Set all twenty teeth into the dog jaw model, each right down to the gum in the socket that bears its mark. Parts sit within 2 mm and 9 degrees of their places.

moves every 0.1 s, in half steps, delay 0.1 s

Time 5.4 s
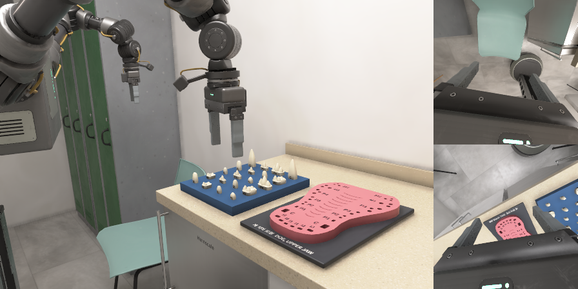C514 R502547422500600500465500594110e464456378 L409539618500600500535500407110e350447619

hold
B500500497
B500500489
B500500478
R500500496 B500500466
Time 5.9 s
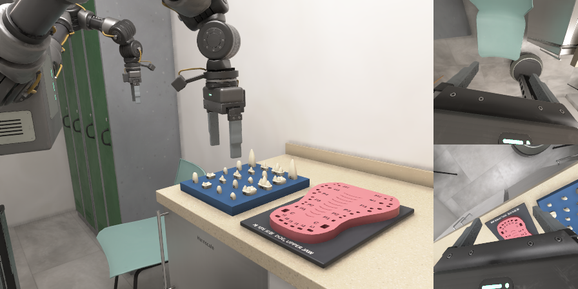C514 R501547420500600500467500594110e463456377 L412539617500600500533500406110e352447619

L503498497 B500500457
B500500448
L503498497 B500500441
R497500499 B500500434
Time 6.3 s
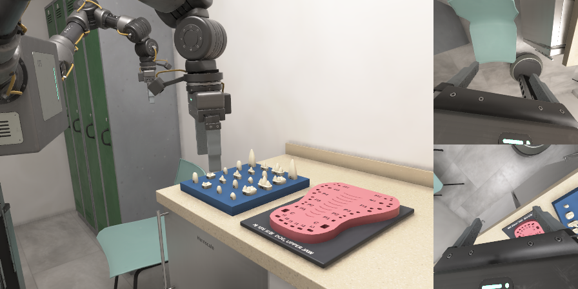C514 R492547399500600500480500598110e449456363 L432539607500600500520500402110e371447618

B500500429
L499500498 B500500425
B500500424
R499500498 B500500421
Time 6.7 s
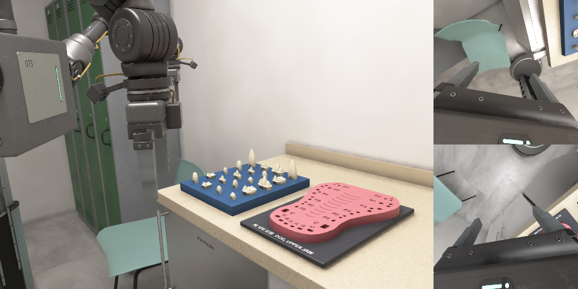C514 R468547366500600500506500600110e415456341 L463539583500600500495500400110e409447607

B500500423
B500500425
B500500431
B500500436
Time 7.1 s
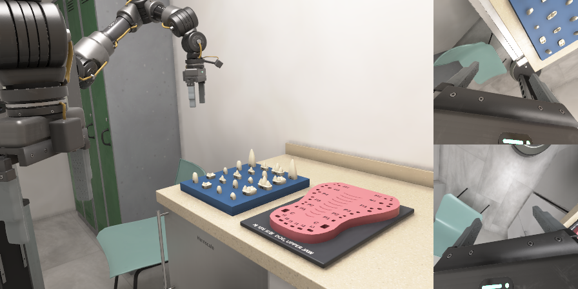C514 R440547343500600500528500596110e383456331 L484539555500600500472500404110e438446591

B500500442
B500500451
R501498502 L499500503 B500500460
R502498504 B500500469
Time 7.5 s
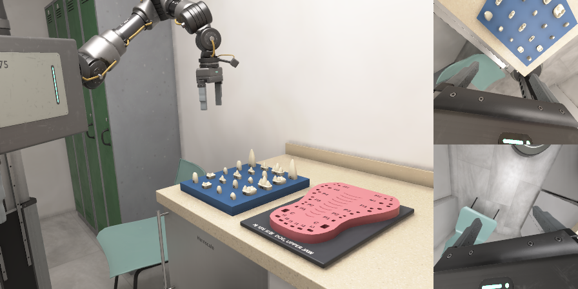C514 R420547332500600500541500591110e364456328 L494539535500600500459500409110e452446579

B500500481
R503500503 L500500504 B500500492
B505500498
B516500500
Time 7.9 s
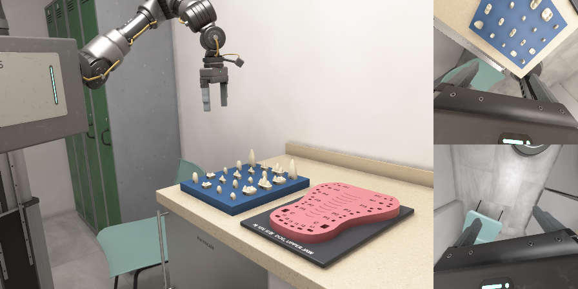C514 R414547328500600500546500589110e356456327 L497539528500600500454500411110e459447572

B530500500
L508504494 B542500500
B550500500
B557500500
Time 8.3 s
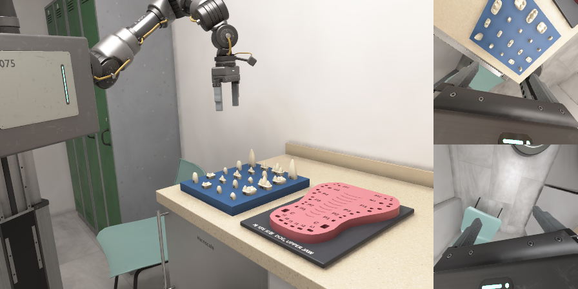C514 R426547322500600500546500589110e365456322 L510539522500600500454500411110e469447567

B560500501
B561500501
B558500500
B552500500
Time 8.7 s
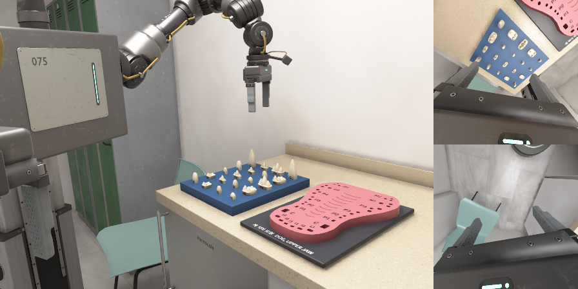C514 R450547310500600500546500589110e389456310 L534539510500600500454500411110e492447556

B543500500
B532500500
B519500500
hold
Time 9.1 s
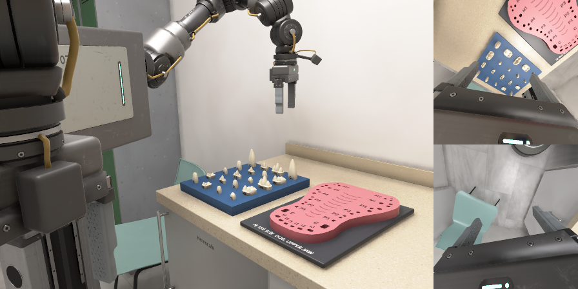C514 R467548301500600500546500589110e407456301 L550539501499600500454500411110e511447546

B500500505
B499500513
B500500523
R507502501 B500500532
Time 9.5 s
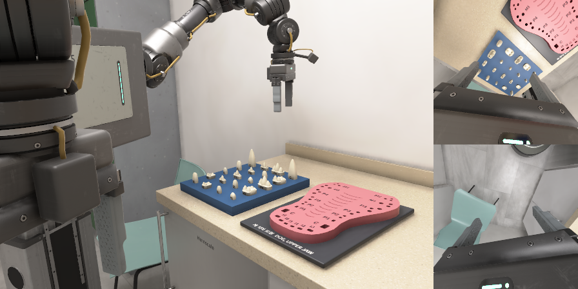C514 R469547303500600500544500590110e410456301 L547538505500600500456500410110e509447548

L505504502 B500500539
R503498503 B500500546
B500500553
L495498504 B500500558
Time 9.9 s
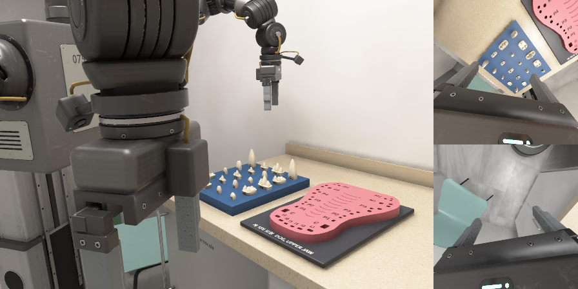C514 R488547313500600500532500595110e427456302 L540539523500600500468500405110e497447559

B500500565
R503500501 B500500569
B500500574
R501500502 B500500578
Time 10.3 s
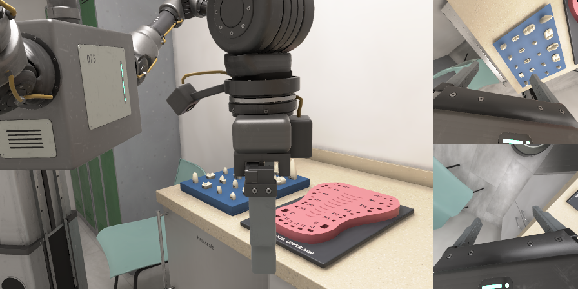C514 R514547332500600500512500599110e455456309 L521539549500600500488500401110e473447575

B500500578
B500500580
L497498499 B500500582
B500500581
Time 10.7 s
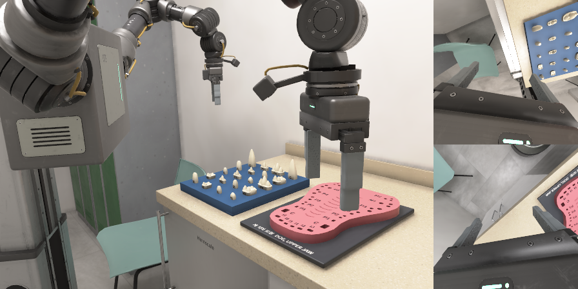C514 R538547362500600500488500599110e487456326 L493539574500600500513500401110e441447588

B500500580
B500500577
B500500574
B500500572
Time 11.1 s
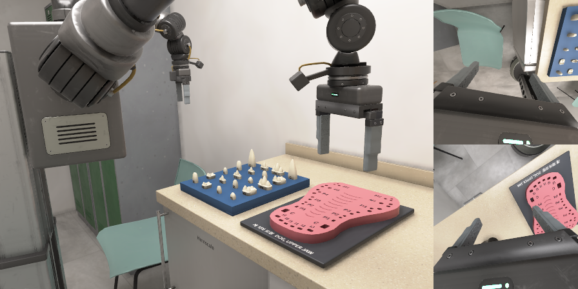C514 R555547397500600500464500593110e514456349 L460539592500600499536500407110e405447592

B500500567
B500500562
B500500554
L502500499 B500500548
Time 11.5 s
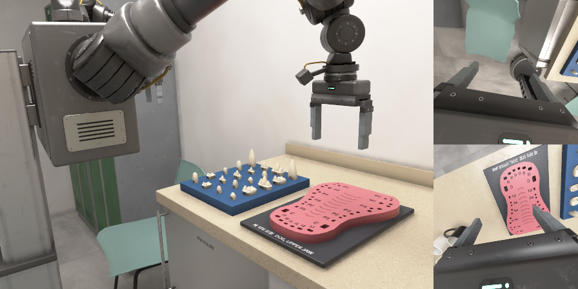C514 R562547428500600500446500584110e532456374 L430539600500600500554499416110e376447589

R500500496 B500500541
B500500534
L502498499 B500500525
R499500498 B500500516
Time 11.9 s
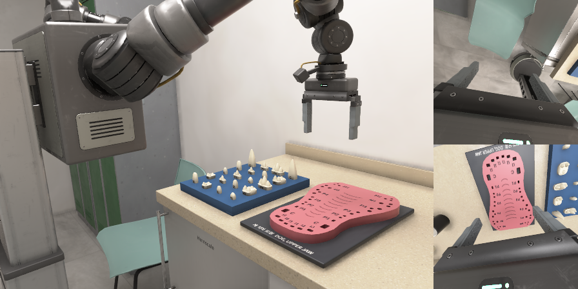C514 R563547446500600500437500577110e541456391 L412539602500600500564500423110e357447584

R500500496 L504498498 B500500508
hold
hold
hold
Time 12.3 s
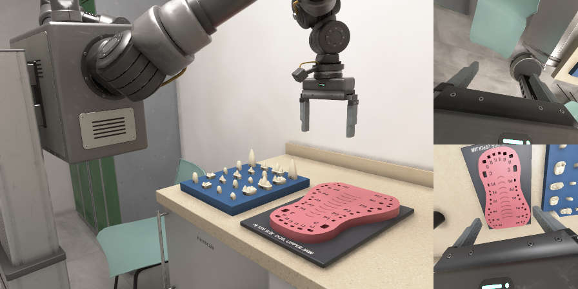C514 R563547449500600500435500576110e542456395 L409539602500600500565500424110e354447582

hold
hold
hold
R501500497
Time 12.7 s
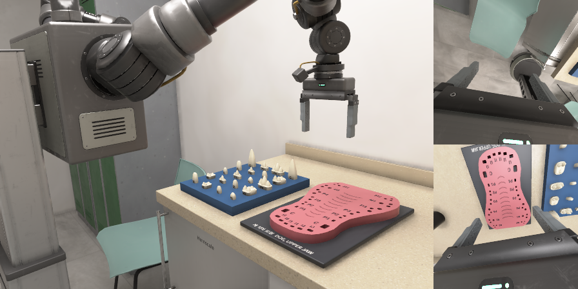C514 R563547449500600500435500576110e542456394 L409539602500600500565500424110e354447582

R503498492500502500500
R507494486502502499500
R509492479504504498500
R510490472504506498500e489496470
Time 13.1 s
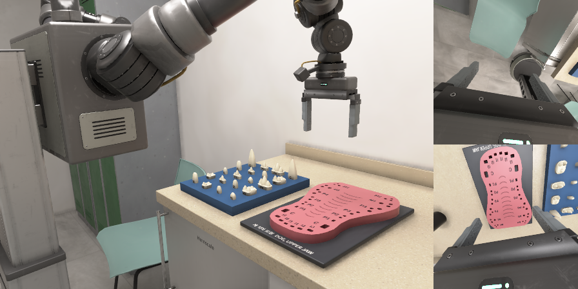C514 R564546447500600501436500577110e542456393 L410539602500600500565500424110e354447582

R511488465504508498500e487494464
R513486460506508498500e484496457
R514488455506508500500e485500448
R513490449508510499500e483506444
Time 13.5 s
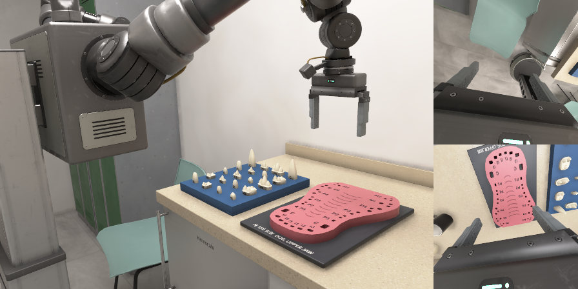C514 R567544440502600504440498580110e540455385 L409539602500600500565500424110e354447582

R512492445508510499500e480508437
R508496442511510500500e476514432
R504498444512512502500e475518430
R499504446514512503500e474526428
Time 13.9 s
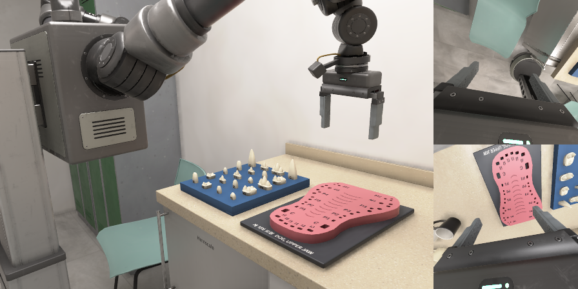C514 R569543429502599511446492584110e536457373 L409539602500600500565500424110e354447582

R496510450515510505500e474534428
R492518456518508506500e474544428
R488524466520506507500e476554432
R482530477522504506500e477564436
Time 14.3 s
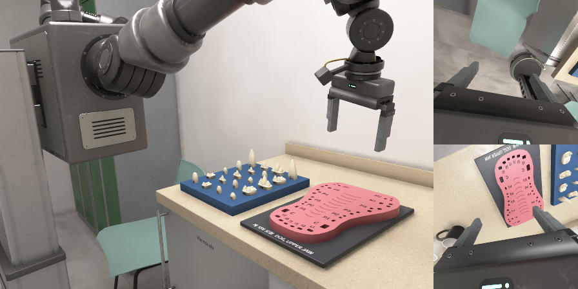C514 R568546419499597525452478585110e529467354 L409539602500600500565500424110e354447582

R476536489523502508500e483574444
R471540504524498510500e488582451
R469544520526496511500e493588462
R465546536528492510500
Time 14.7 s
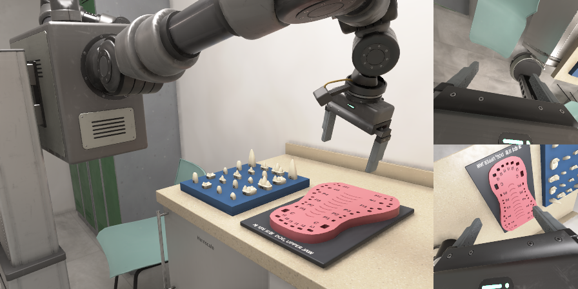C514 R563552418494592539454463581110e527479346 L409539602500600500565500424110e354446582

R460546554528488510500e503596486
R455544569528484510500e512598503
R450540586527480512500e520600517
R447532601526478511500e529596533
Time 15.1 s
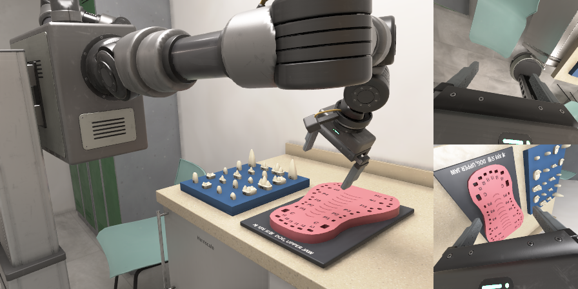C514 R555562430484582555451445567110e527498342 L409539602500600500565500424110e354447582

R442526614527474508500e535592548
R436518620526470506500e542582563
R429506625523464503500e546570578
R423496626522462500500e552556591
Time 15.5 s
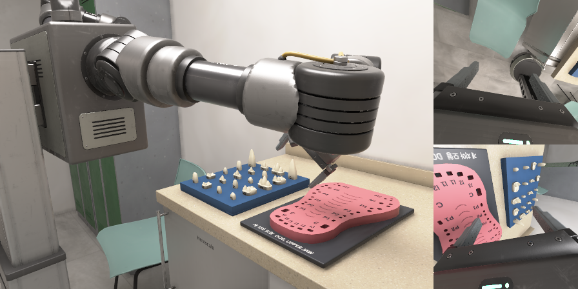C514 R542567452467570564443432546110e534517351 L410539602500600500565500424110e354447582

R419488621518460497500e551540600
R416482616517458493500e553520610
R413476606513456490500e551504615
R412474594510454487500e546490619
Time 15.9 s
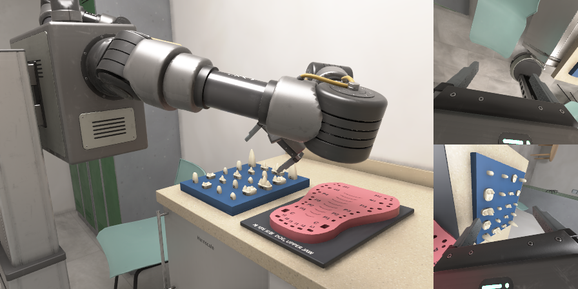C514 R526564477451563560432430519110e544525372 L409539602500600500565500424110e354447582

R413476582508454483500e541476622
R417478570507456480500e535456620
R422482557503456477500e528444618
R432486544500458474500e520434615
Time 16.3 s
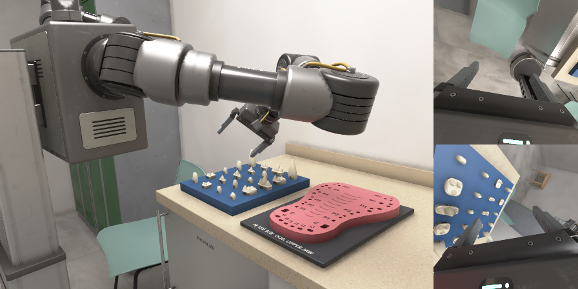C514 R508560493442567546422438492110e553521396 L409539602500600500565500424110e354447582

R440492532497460473500e513420607
R451496523496464471500e504414596
R462500514495466467500e495412591
R474502506492468466500e485412589
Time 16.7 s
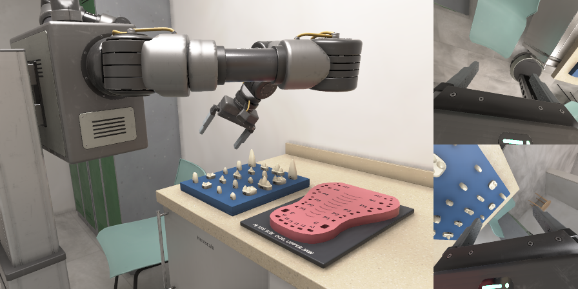C514 R497558499446579529416454470110e555506417 L409539602500600500565500424110e354446582

R486502502492470466500e481410578
R497502499492474466500e474406567
R507502495490478467500e472410557
R513500490491480469500e467420551
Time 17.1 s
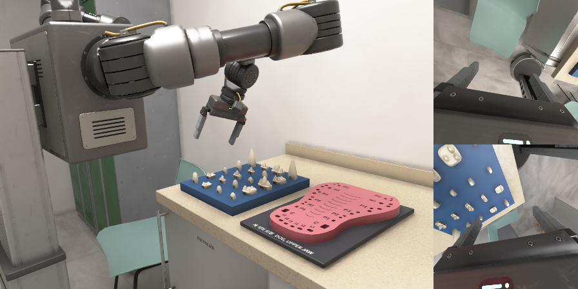C514 R494559499462591515415472455110e551488433 L409539602500600500565500424110e354447582

R518498490492482471500e465424545
R522498491492484471500e464430539
R527496491491488473500e463436535
R527496491492490475500e465444530
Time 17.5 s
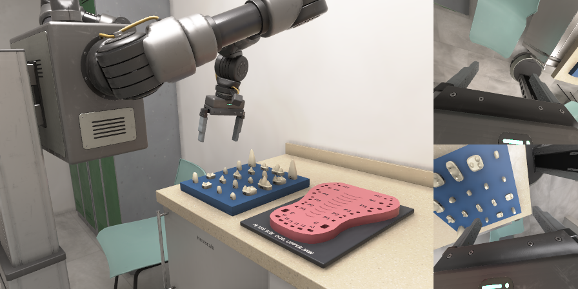C514 R498559497481598507417487446110e545472443 L409539602500600500565500424110e354447582

R525494492493492479500e468450522
R523494492495492483500e471458519
R521492493496494484500e476466515
R517494493496496486500e481474512
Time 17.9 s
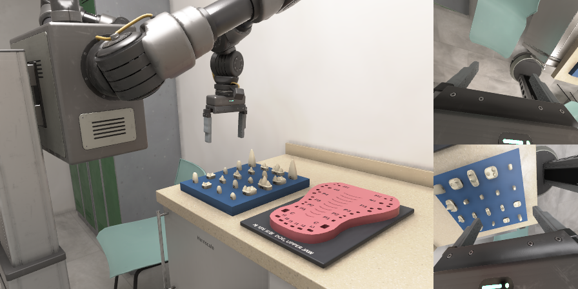C514 R503558496494600501419496442110e538462447 L409539602500600500565500424110e354447582

R513496495498498490500e487480505
R507498497
R504498498
hold
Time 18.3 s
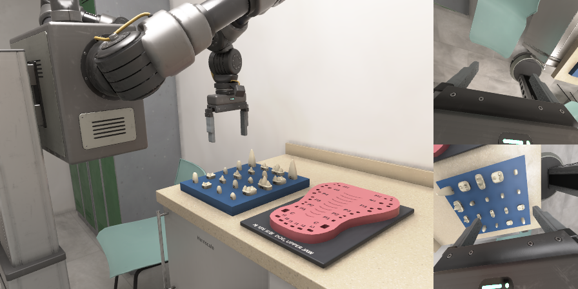C514 R505557495500600500419500441110e535458449 L409539602500600500565500424110e354447582

hold
hold
R487514484500500500460
R474528470500500500460
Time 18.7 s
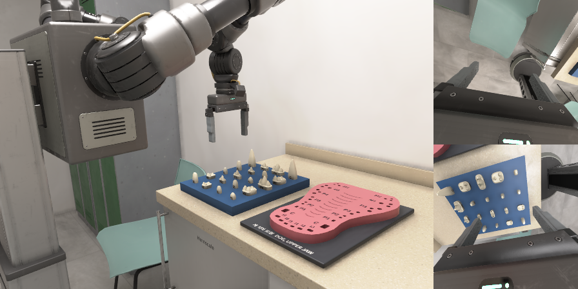C514 R505558494500600500419500441109e535458449 L409539602500600500565500424110e354447582

R469542463500500500460
R473550466500500500460
R478558473500500500460
R483562479500500500460
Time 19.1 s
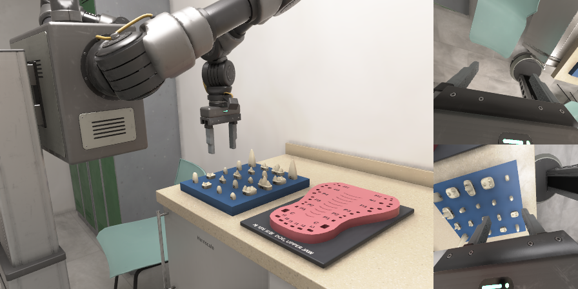C514 R499567487500600500419500441052e537465452 L409539602500600500565500424110e354447582

R487566486e504546529
R492566491e505548526
R496554495
R497540497
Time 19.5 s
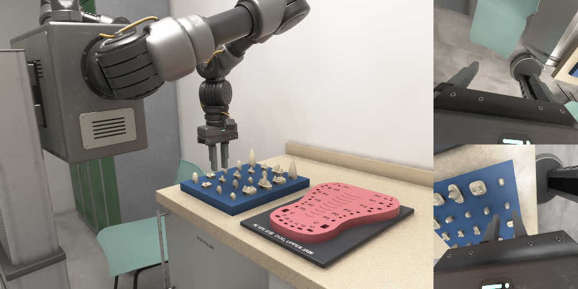C514 R498579485500600500419500441026e538472456 L409539602500600500565500424110e354447582

R499520498
hold
R500500500
hold
hold
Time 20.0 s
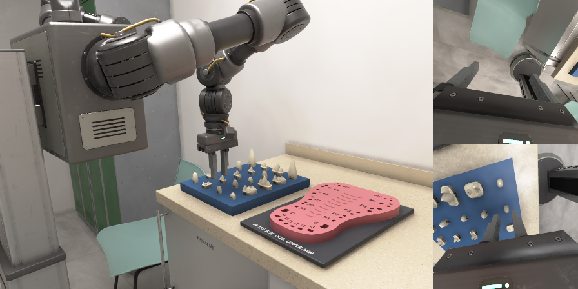C514 R497583485500600500419500441026e539477458 L409539602500600500565500424110e354447582

R498514501500498500500
R494530502
R494538502
R496538502
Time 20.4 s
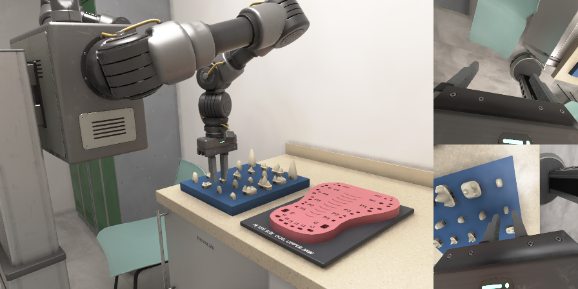C514 R497587485500600500420500440026e539480459 L409539602500600500565500424110e354447582

R500538500
R501536497
R499528498
R500516500
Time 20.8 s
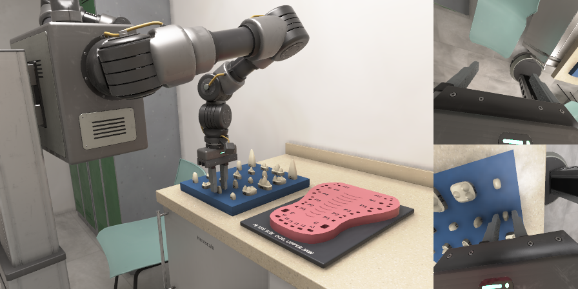C514 R497594485500600500420500440026e539489461 L409539602500600500565500424110e354447582

R500508500
hold
hold
R500500500500500500474
hold
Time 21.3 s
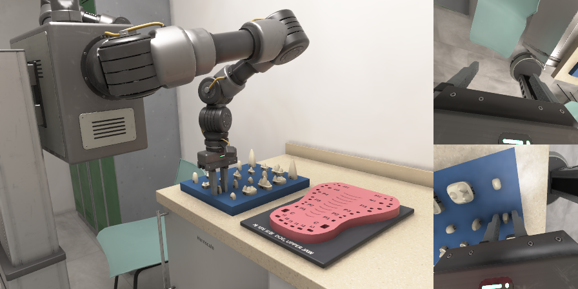C514 R497596486500600500420500440026e539490461 L409539602500600500565500424110e354447582

hold
hold
hold
hold
R500490500
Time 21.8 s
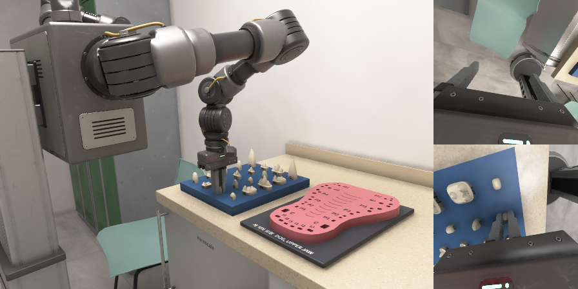C514 R497596486500600500420500440011e539490461 L409539602500600500565500424110e354447582

R499478498
R499464498
R500456496e496454491
R514454481
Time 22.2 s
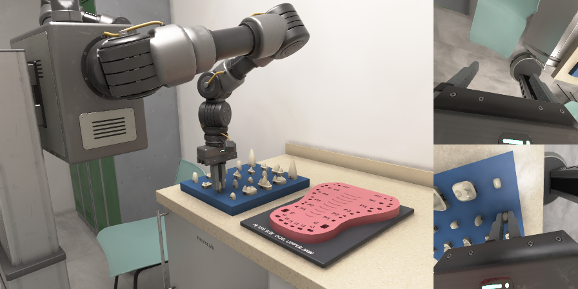C514 R496591485500600500420500440011e539486461 L409539602500600500565500424110e354447582

R527460460
R543468436
R553474419
R558480410
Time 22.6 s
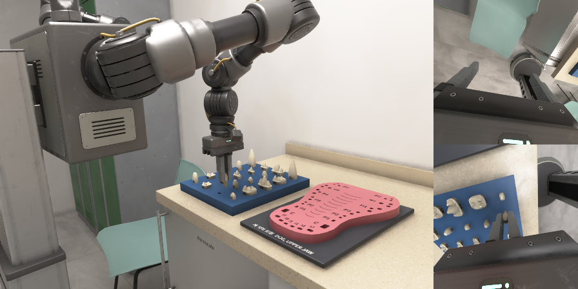C514 R503583477500600500420500440011e543478451 L409539602500600499565499424110e354447582

R558486410e533488384
R558488410e528494375
R557490413e525516364
R558494412e519526355
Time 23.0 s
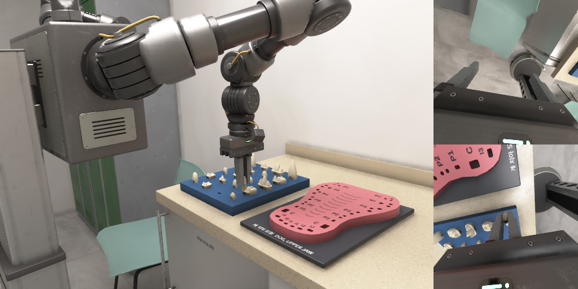C514 R514580459500600500420500440011e550476427 L409539602500600500565500424110e354447582

R560498410
R560502410
R557506413
R552510417
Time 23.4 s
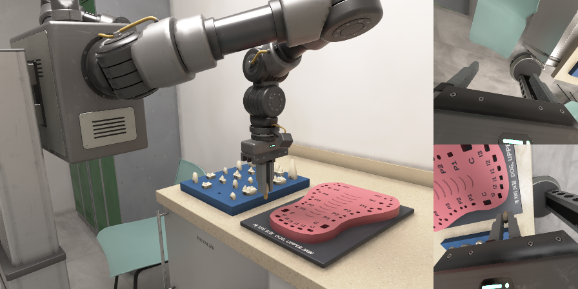C514 R527580441500600501420500440011e552481397 L410539602500600500565500424110e354446583

R548514428
R538522441
R531526454e482534447
R519524473e489530470
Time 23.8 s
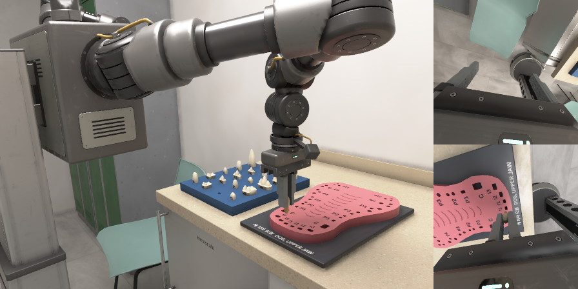C514 R536584426500600500420500440011e547489372 L409539602500600500565500424110e354447583

R509518490e496520486
R503510497
hold
hold
